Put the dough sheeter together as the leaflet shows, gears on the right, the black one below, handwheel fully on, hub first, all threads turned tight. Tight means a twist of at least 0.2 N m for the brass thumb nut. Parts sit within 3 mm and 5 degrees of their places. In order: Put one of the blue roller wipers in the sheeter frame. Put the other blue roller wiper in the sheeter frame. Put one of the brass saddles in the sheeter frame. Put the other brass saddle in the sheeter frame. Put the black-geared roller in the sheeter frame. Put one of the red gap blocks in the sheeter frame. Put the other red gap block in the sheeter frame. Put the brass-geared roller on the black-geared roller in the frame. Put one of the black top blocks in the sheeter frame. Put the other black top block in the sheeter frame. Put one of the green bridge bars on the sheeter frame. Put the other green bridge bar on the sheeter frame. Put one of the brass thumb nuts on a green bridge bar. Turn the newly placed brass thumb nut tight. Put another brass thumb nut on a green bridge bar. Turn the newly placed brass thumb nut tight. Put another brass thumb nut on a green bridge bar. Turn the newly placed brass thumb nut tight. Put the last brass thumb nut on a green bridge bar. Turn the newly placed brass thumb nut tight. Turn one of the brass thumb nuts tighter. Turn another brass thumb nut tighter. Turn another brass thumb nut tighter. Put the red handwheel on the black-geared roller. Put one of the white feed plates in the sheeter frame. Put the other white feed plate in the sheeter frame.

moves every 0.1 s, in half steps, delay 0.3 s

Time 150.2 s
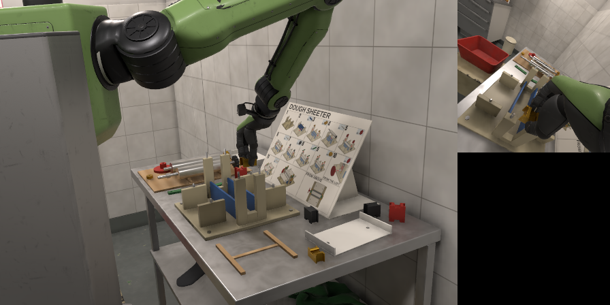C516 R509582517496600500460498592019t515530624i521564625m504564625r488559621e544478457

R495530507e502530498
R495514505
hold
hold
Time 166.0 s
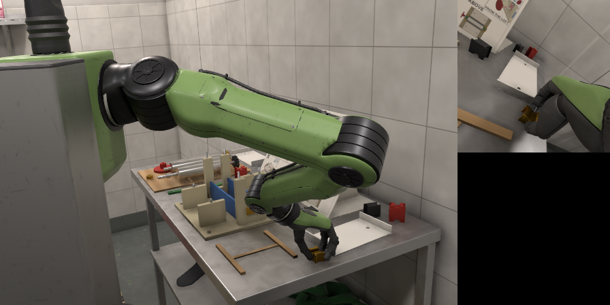C516 R544627469514599504594486529019t515530624i521563625m504564625r487559622e545546404

R497496505e503488503
R497482503e503476503
R497466503e503458503
R498454502e508442510
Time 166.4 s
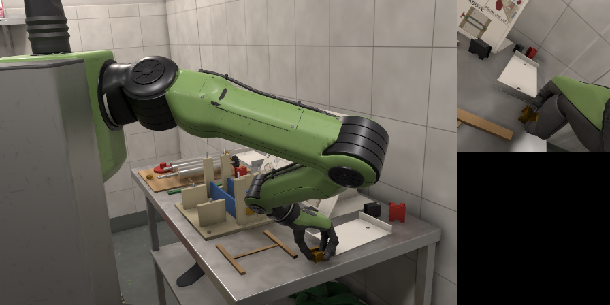C516 R544627469514599504594486529019t515530624i520563625m504564625r487558622e545546404

R498446502e512430520
R497450505e509438514
R497454505e506448507
R497456503e503450505
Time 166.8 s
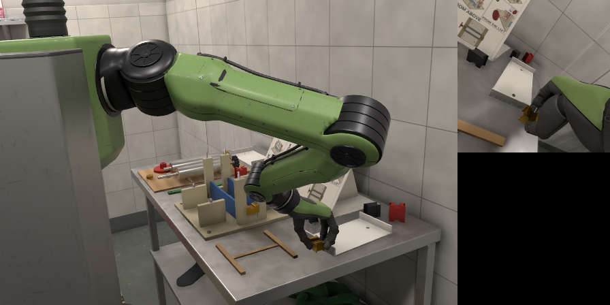C516 R544618469514599504594485529019t515530624i520563625m504564625r487558622e545538405

R497456503e503452503
R499460504e500460498
R499472504e491474488
R497488505t501517495i500488497m500494498e494488489
